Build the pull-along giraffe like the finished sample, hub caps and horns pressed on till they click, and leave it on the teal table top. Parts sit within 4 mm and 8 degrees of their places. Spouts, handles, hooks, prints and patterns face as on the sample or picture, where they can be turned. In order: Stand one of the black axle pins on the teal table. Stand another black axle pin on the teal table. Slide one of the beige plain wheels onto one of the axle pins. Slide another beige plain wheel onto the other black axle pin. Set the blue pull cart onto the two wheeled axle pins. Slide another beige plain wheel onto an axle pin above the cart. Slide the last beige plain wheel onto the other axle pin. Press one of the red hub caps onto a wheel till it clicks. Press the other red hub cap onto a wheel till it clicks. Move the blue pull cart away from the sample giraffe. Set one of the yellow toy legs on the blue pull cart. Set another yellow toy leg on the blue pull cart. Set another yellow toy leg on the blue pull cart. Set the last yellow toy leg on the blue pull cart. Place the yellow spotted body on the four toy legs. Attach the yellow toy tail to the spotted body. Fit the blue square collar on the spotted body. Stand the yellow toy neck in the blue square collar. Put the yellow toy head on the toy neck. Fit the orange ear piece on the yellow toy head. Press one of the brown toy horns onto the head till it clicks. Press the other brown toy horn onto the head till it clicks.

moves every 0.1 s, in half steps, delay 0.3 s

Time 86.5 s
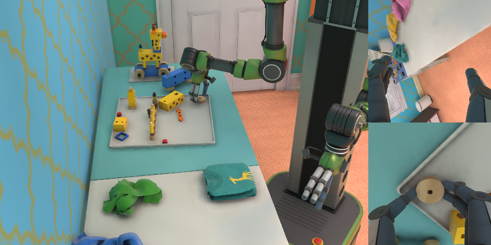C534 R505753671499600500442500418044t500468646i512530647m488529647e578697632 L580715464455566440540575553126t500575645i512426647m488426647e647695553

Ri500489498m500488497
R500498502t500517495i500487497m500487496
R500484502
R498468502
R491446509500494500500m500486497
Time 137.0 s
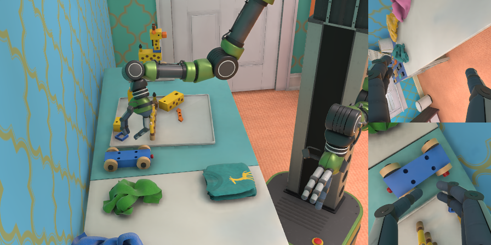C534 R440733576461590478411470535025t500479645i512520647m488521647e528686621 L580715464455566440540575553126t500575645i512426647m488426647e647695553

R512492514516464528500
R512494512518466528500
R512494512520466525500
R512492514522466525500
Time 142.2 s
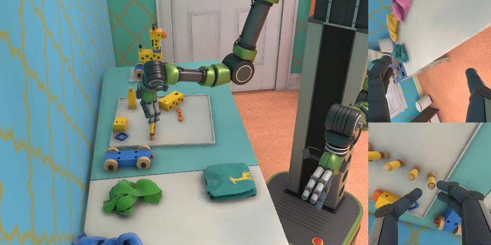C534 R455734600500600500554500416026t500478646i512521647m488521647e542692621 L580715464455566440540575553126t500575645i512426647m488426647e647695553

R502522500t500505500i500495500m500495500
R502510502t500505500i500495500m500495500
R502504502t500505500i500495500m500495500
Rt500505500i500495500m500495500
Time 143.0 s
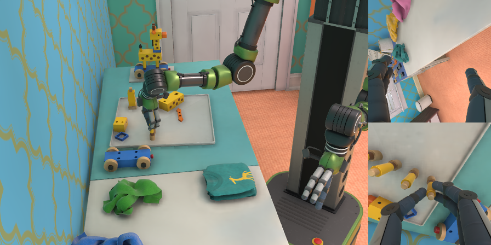C534 R455740600500600500554500416008t500487646i512512647m488512647e543692622 L580715464455566440540575553126t500575645i512426647m488426647e647695553

Rt500514493i500491495m500490495
Rt500512494m500490496
Rt500511495
hold
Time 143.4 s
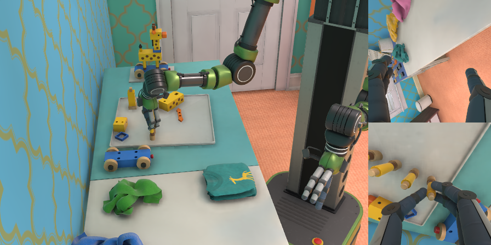C534 R455741600500600500554500416005t500489645i512510646m488511646e543692622 L580715464455566440540575553126t500575645i512426647m488426647e647695553

R502496500i500492497
R502484500
R500468500
R497454492
R492444477
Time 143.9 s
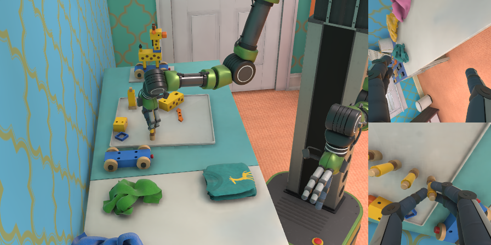C534 R455740600500600500554500416004t500490644i512510646m488512646e543692622 L580715464455566440540575553126t500575645i512426647m488426647e647695553

R480446446
R468452418
R460468393
R454482383
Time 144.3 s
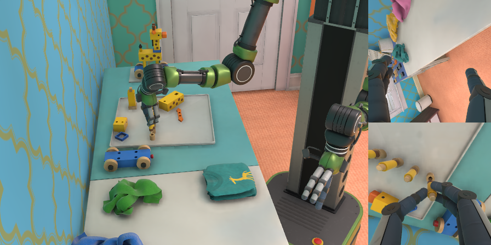C534 R454732596500600500554500416004t500490644i512510646m488512646e540691619 L580715464455566440540575553126t500575645i512426647m488426647e647695553

R460498393
R467510412
R482520444
R491522469
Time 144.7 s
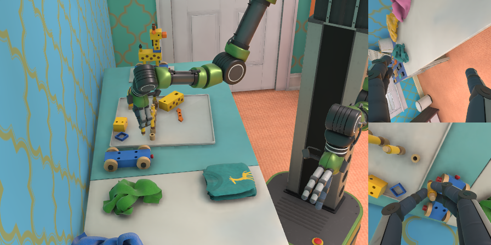C534 R447728579500600500554500416004t500490644i512510646m488512646e528683608 L580715464455566440540575553126t500575645i512426647m488426647e647695553

R497520490
R500514498
hold
hold
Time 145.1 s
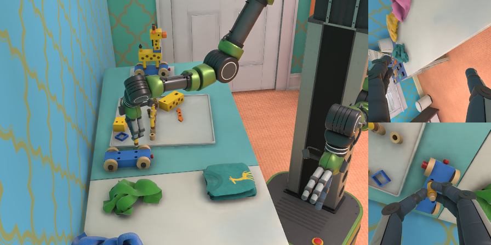C534 R443732569500600500554500416004t500490644i512510646m488512646e524679603 L580715464455566440540575553126t500575645i512426647m488426647e647695553

hold
hold
R500502500494500499500
R498508500492500499500
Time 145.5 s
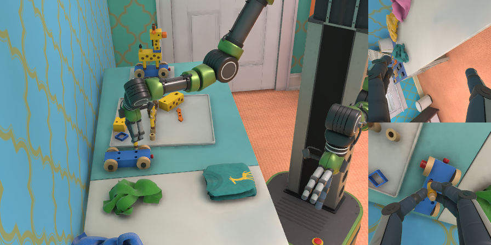C534 R443733569500600500554500416004t500490644i512510646m488512646e524679603 L580715464455566440540575553126t500575645i512426647m488426647e647695553

R500510500492500499500
R500510502
R502510500
R502510500
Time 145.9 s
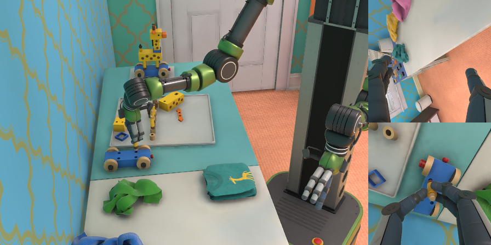C534 R443734569500600497554497416004t500490644i512510646m488512646e524680604 L580715464455566440540575553126t500575645i512426647m488426647e647695553

R502512500
R502514502t500510496m500489495
R502518502
R502520502
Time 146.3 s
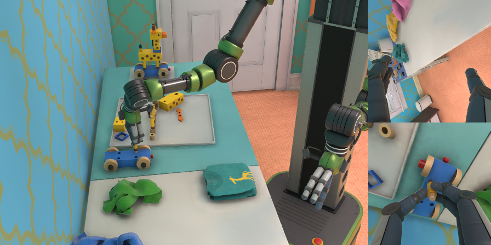C534 R443736569500600496554496416004t500490644i512510646m488512646e524680604 L580715464455566440540575553126t500575645i512426647m488426647e647695553

hold
hold
hold
hold
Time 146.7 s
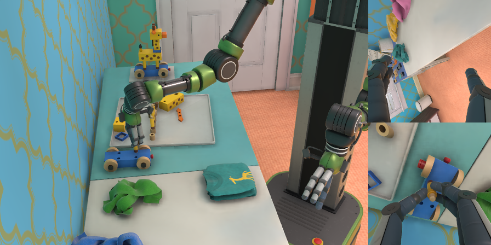C534 R443739569500600496554496416004t500490644i512510646m488511646e524680604 L581715464455566440540575553126t500575645i512426647m488426647e647695553

R504502501
R504498501t500507497i500494498m500492497
R502496502t500502499i500498499m500497499
R502496500t500499500i500501500m500501500
Rt500498500i500502500m500502500
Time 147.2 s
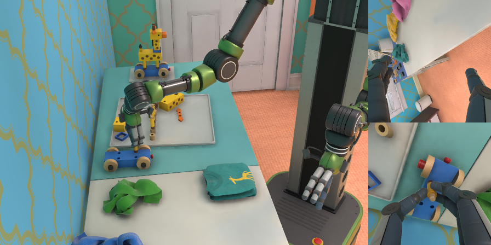C534 R443738569500600496554496416004t500490644i512510646m488511646e524680604 L580715464455566440540575553126t500575645i512426647m488426647e647695553

R502494502t500497500i500503500m500503500
R502484502t500496500i500505500m500504500
R502470502t500492500i500509500m500508500
R502454502t500493501i500507501
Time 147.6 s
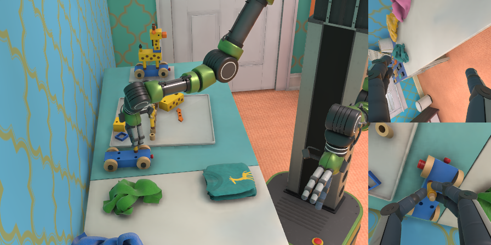C534 R443738569500600496554496416010t500486645i512513646m488515646e524680604 L580715464455566440540575553126t500575645i512426647m488426647e647695553

R503446504m500503501
R506450515500496500500
R511458533500490500500i500501500
R519468562502480500500
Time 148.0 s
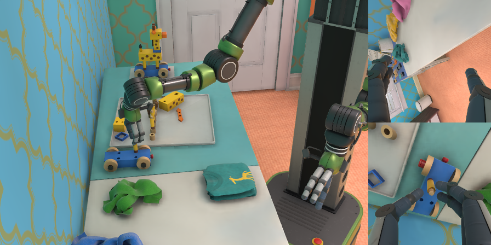C534 R443731569500600496554496416024t500479645i512520646m488521647e524680604 L580715464455566440540575553126t500575645i512426647m488426647e647695553

R527476589502468502500
R533484610504460501500
R536490620504456501500
R537496624504454501500
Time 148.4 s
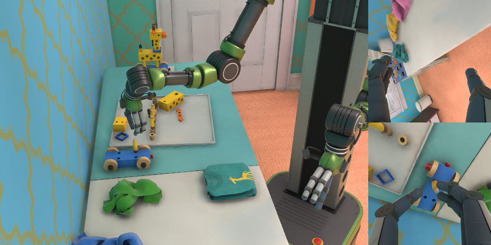C534 R445726578501600496562497422024t500479645i512520646m488520647e529684610 L580715464455566440540575553126t500575645i512426647m488426647e647695553

R536504620502456502500
R531510602502462502500
R525514583502472502500
R516522554502482502500
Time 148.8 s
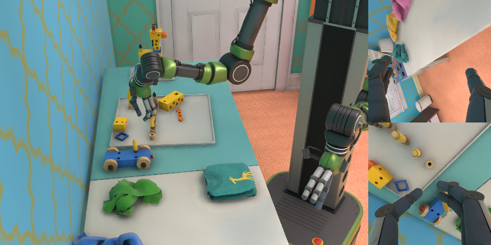C534 R452725601501600498583498444024t500479645i512520646m488520647e542692622 L580715464455566440540575553126t500575645i512426647m488426647e647695553

R510526529
R506522511
hold
hold
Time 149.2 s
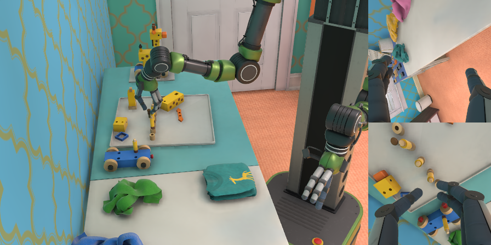C534 R454729610500600499588500453024t500479645i512521646m488520647e549695628 L580715464455566440540575553126t500575645i512426647m488426647e647695553

hold
hold
R502506502
R504514501500498500500
R504524501
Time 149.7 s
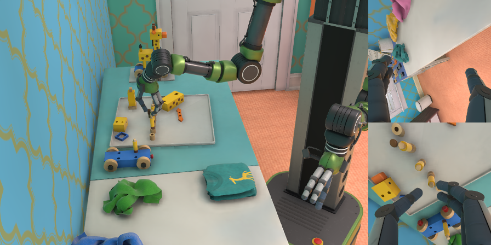C534 R455730611500600499588500453024t500479645i512521646m488520647e550695628 L580715464455566440540575553126t500575645i512426647m488426647e647695553

R502528500
R502536500
R502538500t500504500i500496500m500495499
R502532502t500505500m500494499
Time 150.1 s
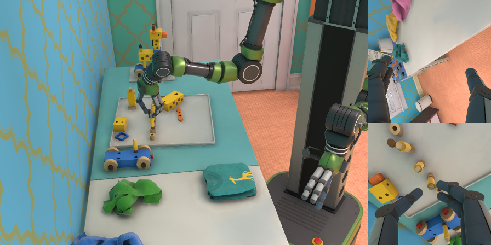C534 R455734611500600500589500454024t500479645i512521646m488520647e551695628 L580715464455566440540575553126t500575645i512426647m488426647e647695553

R502522502t500505500i500495500m500494500
Rt500505500i500495500m500495500
R502504502t500505500i500495500m500495500
Rt500505500i500495500m500495500
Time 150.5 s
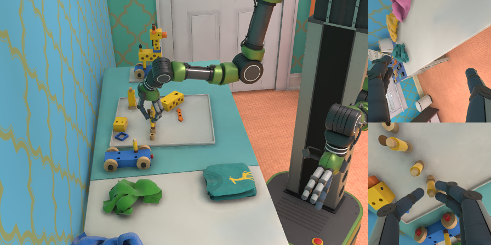C534 R455740611500600499589500454016t500483645i512517646m488515646e552695629 L580715464455566440540575553126t500575645i512426647m488426647e647695553

Rt500505500i500495500m500495500
Rt500502499i500499499m500498499
Rt500507497i500495498m500495498
Rt500511494i500492496m500492496
Rt500512494i500490496m500491496
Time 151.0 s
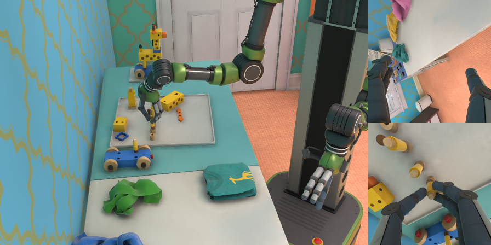C534 R455740611500600499589500454007t500487646i512513647m488511647e552695629 L580715464455566440540575553126t500575645i512426647m488426647e647695553

Rt500512495i500490496m500490496
hold
Ri500489496
R500496500
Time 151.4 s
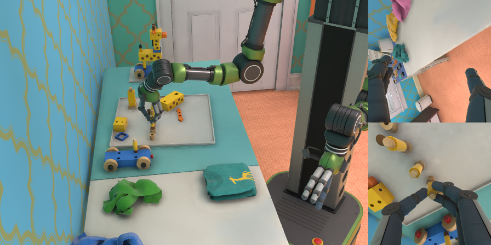C534 R455740611500600499589500454004t500490645i512512646m488509646e552695629 L580715464455566440540575553126t500575645i512426647m488426647e647695553

R500484500
R500472500
R497460494
R489454483
R475456457
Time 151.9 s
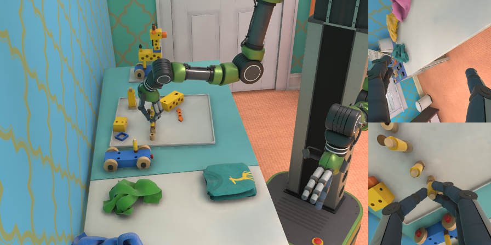C534 R455738611500600500589500454004t500490645i512512646m488509646e552695629 L580715464455566440540575553126t500575645i512426647m488426647e647695553

R458460434502500500500
R444470411
R436476398
R431484393
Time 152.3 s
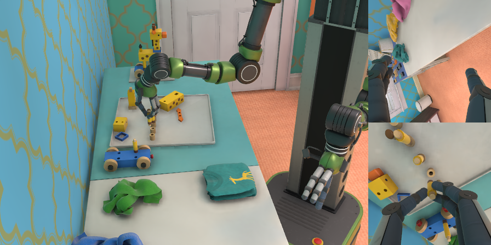C534 R451731605500600500589500454004t500490645i512512646m488509646e546694625 L580715464455566440540575553126t500575645i512426647m488426647e647695553

R431488391
R433494393
R436498398
R447506413
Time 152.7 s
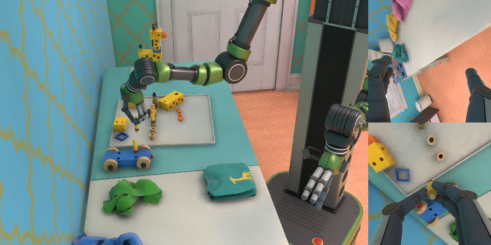C534 R439728586501600501589500454004t500490645i512512646m488509646e531687615 L580715464455566440540575553126t500575645i512426647m488426647e647695553

R457510432
R475516457
R489516477
R497516492
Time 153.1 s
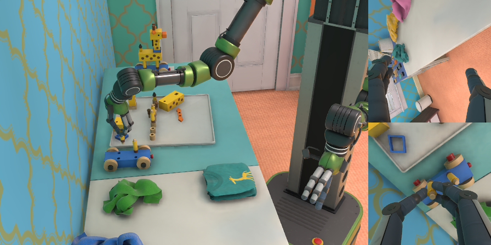C534 R429730570501600501589500454004t500490645i512512646m488509646e519677605 L580715464455566440540575553126t500575645i512426647m488426647e647695553

R500510498
R500506502
hold
hold
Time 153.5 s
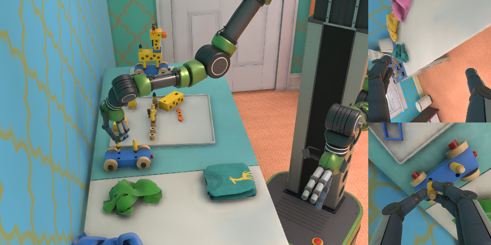C534 R427733567500600500589500454004t500490645i512512646m488509646e517674603 L580715464455566440540575553126t500575645i512426647m488426647e647695553

hold
R500502500499500496500
R500506500499500494500
R500508500499500494500
R502510500
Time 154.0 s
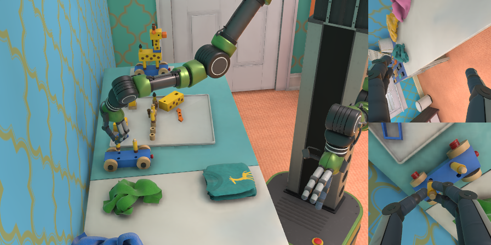C534 R427733567500600500589500454004t500490645i512512646m488509646e516674603 L580715464455566440540575553126t500575645i512426647m488426647e647695553

R502510500
R502510500t500510496i500489495m500492497
R502512502
R502514502
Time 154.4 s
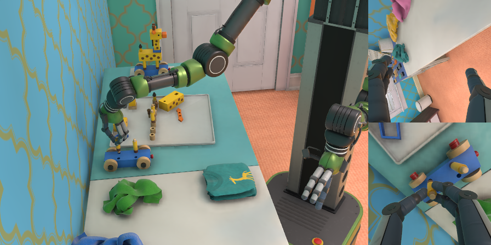C534 R426735567504600500589497454004t500490645i512512646m488509646e515672602 L580715464455566440540575553126t500575645i512426647m488426647e647695553

R502518502
R502518502
R504516501
R504514501
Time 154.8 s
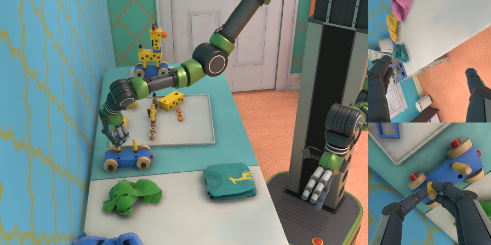C534 R426737567503600500589497454004t500490645i512512646m488509646e514672602 L580715464455566440540575553126t500575645i512426647m488426647e647695553

hold
hold
hold
R504502501
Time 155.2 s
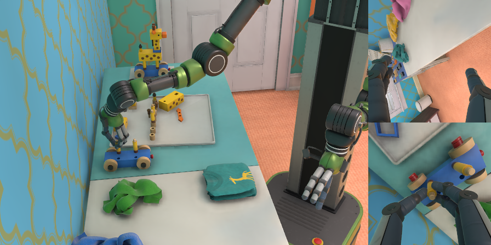C534 R426738567503600500589497454003t500490645i512512646m488509646e514672602 L581715464455566440540575553126t500575645i512426647m488426647e647695553

R504498501t500508497i500492497m500494498
R504496501t500503499i500497499m500498499
Rt500499500i500501500m500501500
R504496501t500498500i500502500m500502500
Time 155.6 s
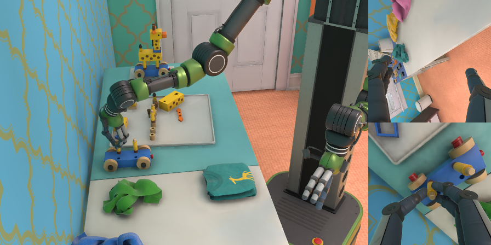C534 R426738567503600500589497454004t500489645i512512646m488509646e514672602 L580715464455566440540575553126t500575645i512426647m488426647e647695553

R502494502t500497500i500503500m500503500
R502484502t500496500i500504500m500505500
R502470502t500492500i500508500m500511500
R502456502i500506500m500510500
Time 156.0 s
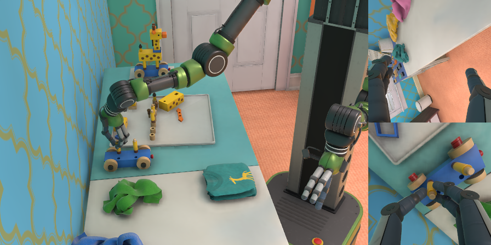C534 R426738567504600500589497454009t500487645i512515646m488511646e514672602 L580715464455566440540575553126t500575645i512426647m488426647e647695553

R503448504i500503500m500506500
R508450511t500498500
R514456524
R527464548500498500500
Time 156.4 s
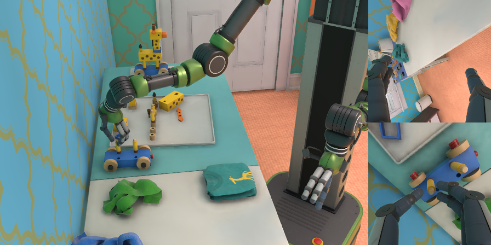C534 R426731567503600500589497454025t500479645i512521646m488521646e515673603 L580715464455566440540575553126t500575645i512426647m488426647e647695553

R539470571498494500500
R550476594500494502500
R556482607500492502500
R559488610500492502500
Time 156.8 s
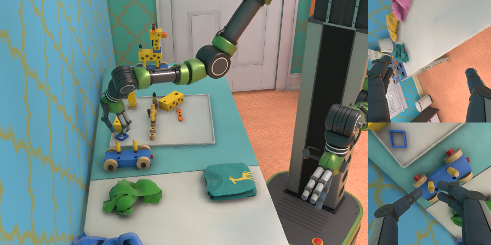C534 R430725574503600500589497455025t500479645i512521646m488521646e520678607 L580715464455566440540575553126t500575645i512426647m488426647e647695553

R561494612500492502500
R561498612500492502500
R559502612500492502500
R559506610500492502500
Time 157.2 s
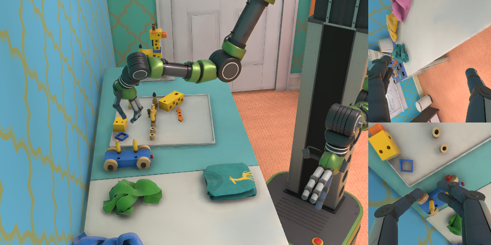C534 R439723593502600499591498459025t500479645i512521646m488521646e532688618 L580715464455566440540575553126t500575645i512426647m488426647e647695553

R556512605500494502500
R548516590502494502500
R537522569
R525526543
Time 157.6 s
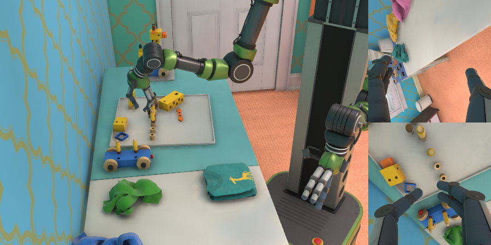C534 R450724614500600499593500464025t500479645i512521646m488521646e545694628 L580715464455566440540575553126t500575645i512426647m488426647e647695553

R514530524
R505522509
hold
hold
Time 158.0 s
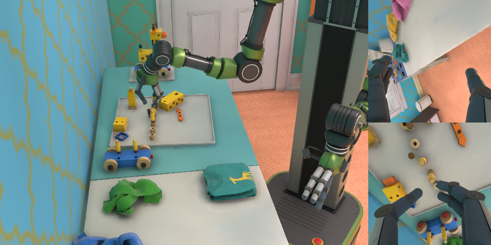C534 R454728621500600500594500465025t500479645i512521646m488521646e552696631 L580715464455566440540575553126t500575645i512426647m488426647e647695553

hold
R502512502498498500500
R504528501
R504544501
R502550500t500503500i500497500m500497500
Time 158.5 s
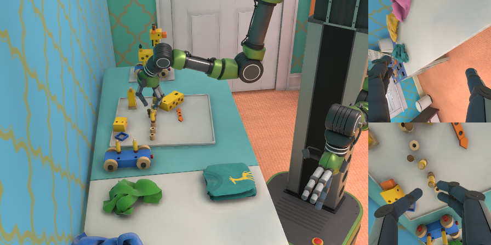C534 R454730622500600500594500465025t500479645i512521646m488521646e553696631 L580715464455566440540575553126t500575645i512426647m488426647e647695553

R502542500t500504500i500496500m500496500
R502530500
Rt500504500i500496500m500496500
Rt500504500i500496500m500496500
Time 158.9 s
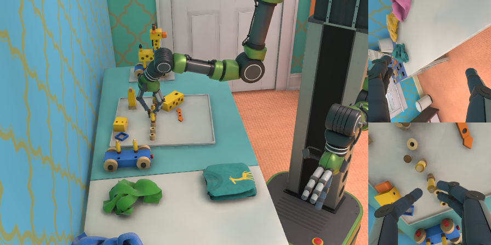C534 R454738622500600499594500466022t500480645i512520646m488520646e555696632 L580715464455566440540575553126t500575645i512426647m488426647e647695553

Rt500504500m500496500
Rt500504500i500496500m500496500
Rt500504500i500496500m500496500
Rt500504500m500496500
